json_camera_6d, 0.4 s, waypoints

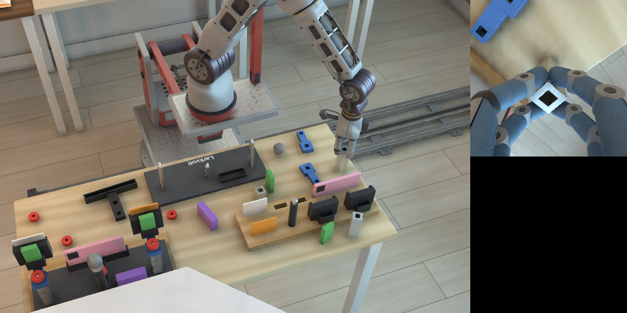R 328 -18 1674, 0 67 74, 33 -70 64, 0, tips 19 -7 146, 18 7 146, -18 7 146, -18 -9 146. Base. Camera 1311, 0 -67 -74
{"arm": {"position": [0.328, -0.018, 1.674], "rotation": [-0.944, -0.243, 0.225, 0.331, -0.698, 0.635], "gripper": 0.000, "thumb": [0.019, -0.007, 0.146], "index": [0.018, 0.007, 0.146], "middle": [-0.018, 0.007, 0.146], "ring": [-0.018, -0.009, 0.146]}, "base": [0.000, 0.000, 0.000]}

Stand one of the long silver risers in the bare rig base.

{"arm": {"position": [0.316, -0.031, 1.659], "rotation": [-0.942, -0.247, 0.227, 0.335, -0.697, 0.634], "gripper": 0.000, "thumb": [0.019, 0.001, 0.142], "index": [0.018, -0.006, 0.140], "middle": [-0.018, -0.006, 0.140], "ring": [-0.018, 0.003, 0.140]}, "base": [0.000, 0.000, 0.000]}
